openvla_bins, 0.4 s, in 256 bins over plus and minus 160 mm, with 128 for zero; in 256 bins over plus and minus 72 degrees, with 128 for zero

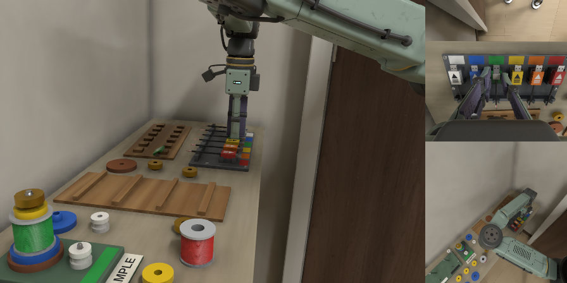R 55 -27 862, -4 95 31, -15 30 -94, 21. Base. Camera 276, 4 -95 -30

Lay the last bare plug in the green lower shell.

126 121 125 128 128 128 43 128 128 128
